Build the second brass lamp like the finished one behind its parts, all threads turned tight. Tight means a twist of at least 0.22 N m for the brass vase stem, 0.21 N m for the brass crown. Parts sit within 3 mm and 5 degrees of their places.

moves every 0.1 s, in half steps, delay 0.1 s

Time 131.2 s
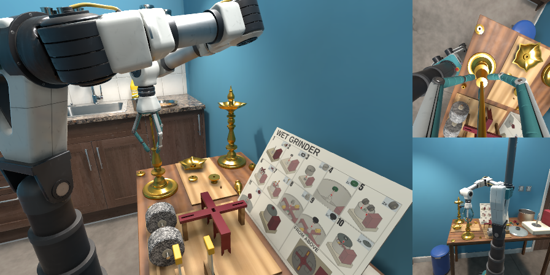C520 R445582448500600500596500527035t500476699i520512700m480512700e521481413

R497498500500364500500
R499498498500364500500
R496500498500364500500e503500495
R497498500501364502500
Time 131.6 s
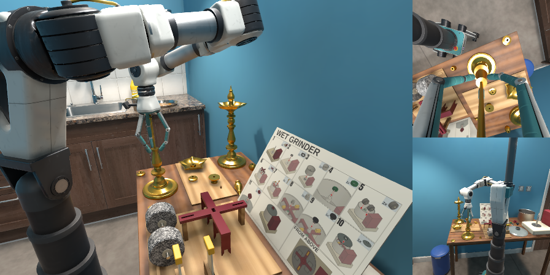C520 R445582448500600500549500587035t500476699i520512700m480512700e521481413

R497498500501364502500
R499496498500364500500e508500491
R499498498500374500500t500504501i495497500m505497500
R497498500500394500500t500504501
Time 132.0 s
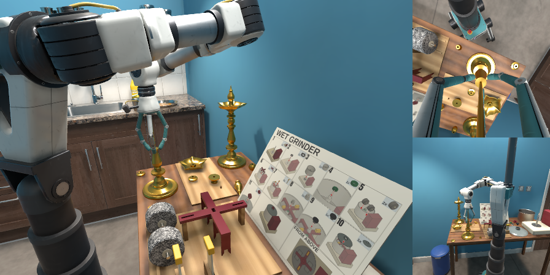C520 R445582448500600500472500596035t500476699i520512700m480512700e522481412

R496500498500440500500t500505500i495497500m505497500
R497498500500500500500t500507500i495497500m501499500
R496498498500558500500t500502499i495497499m501500499e502496496
R497498500499600498500t500504498i495497498m507496497
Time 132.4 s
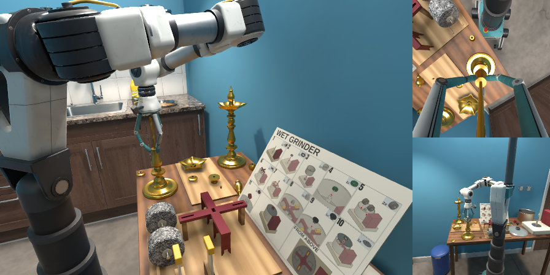C520 R445582448499600500435500576025t500481700i515509700m483510700e522482412

R497498500499622498500t500509496i489495495m513491495
R497498500499632498500t500510497i488497496m513489495
R499498498502636499500i487497496e501500494
R499498498502638499500i487498496m512488495
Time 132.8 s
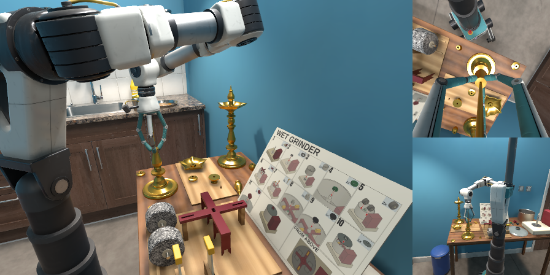C520 R445582448500600499492501600023t500482699i515507699m484511700e521481413

R498498497502638499500
R498498497500638500500t500510497i486497495m513487494e503500495
R498498497500638500500t500509498i486497496m512487495
R498498497500636500500t500510497i484496495m514485494
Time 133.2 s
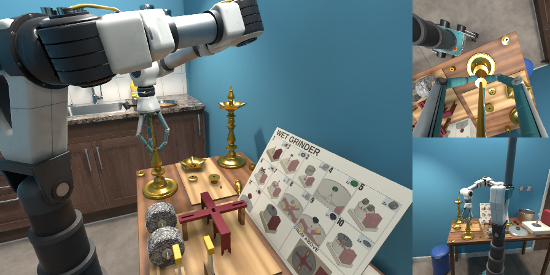C520 R445582448500600500566500575023t500483699i514507699m484511700e521481413

R498498497499636498500t500511496i483495494e505502496
R498498497497636500500i482495494m515484494
R496498495498638501500e505500493
R495498494500638500500
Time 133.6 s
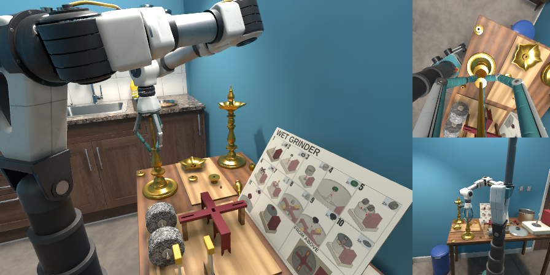C520 R445582449500600500600500507022t500483699i514508699m484511700e521481413

R495498494500638500500t500511497m515484493
R493498495499636498500e505500496
R493498495500636500500i481496494e503500495
R493498495500638500500e503498495
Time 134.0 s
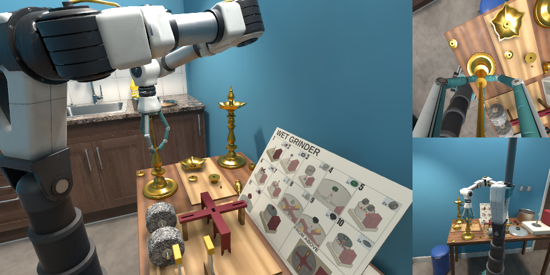C520 R446582448500600500575500433022t500483699i514508699m484511700e521481413

R492498496500638500500e505502493
R492498496500638500500e503502495
R490498497500636500500e500500497
R490498497500636500500
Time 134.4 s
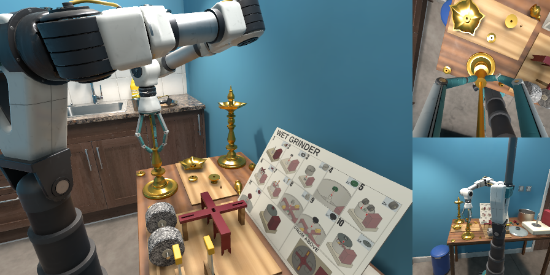C520 R446582448500600500505500400022t500483699i514508699m484510700e521481412

R492498499500636500500
R492498499500638500500i481497494
R493498501500638500500e502500496
R491498502500638500500
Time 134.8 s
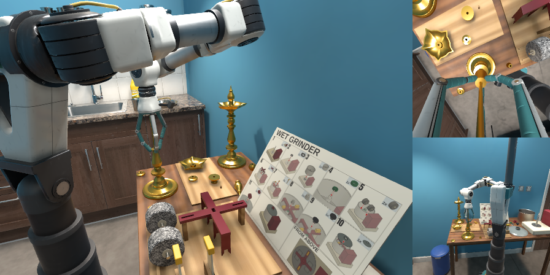C520 R446582448500600500432500426022t500482699i514508699m484510700e521481413

R492498503500636500500
R494498502500636500500
R494498502500614500500e507502492
R495498504500572500500
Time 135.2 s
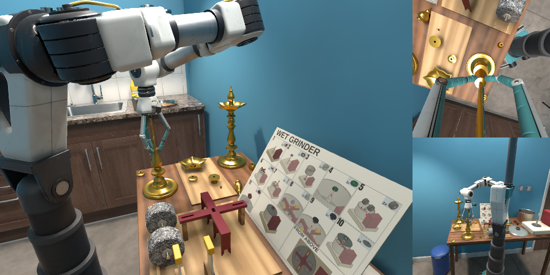C520 R445582447500600500400500496022t500482699i513508699m483509700e521481413

hold
Ri483498494
hold
R497498502
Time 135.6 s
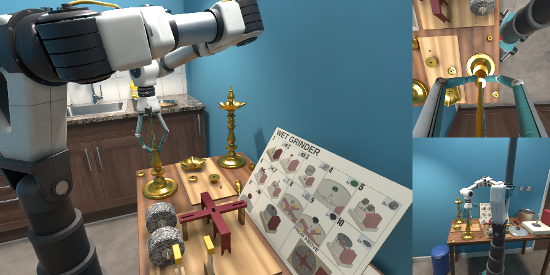C520 R445582447500600499404500528022t500482699i513508699m483509700e521481413

R497498500500500500500
Ri484497494
hold
hold
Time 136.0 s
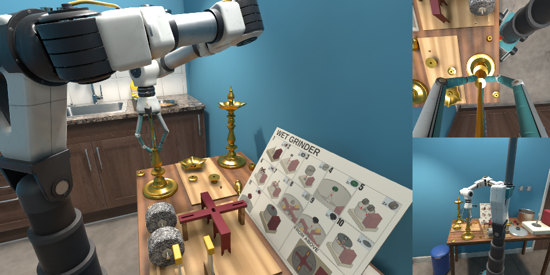C520 R445582447500600499404500528022t500482699i512509699m482509700e521481413

R497498500500500500500
Ri485496495m518487493
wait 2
R497498500500498500500t499511497i487496496m517488494
R498498501500492500500t500505498i494498498m508494497
R497498502501478502500t500499500i500500499m500500501
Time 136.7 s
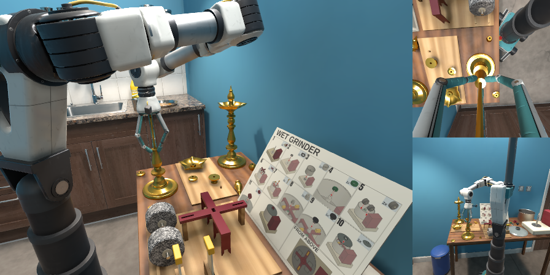C520 R445582447500600499404500528022t500482699i512509699m482509700e521481413

R497498502501442502500i501500500m499500500
R497498502501404502500t500499500i501501500m499501500
R497498500500378500500t500499500i501501500m498502500e502500496
R497498500500368500500t500497500i502501500m497502500
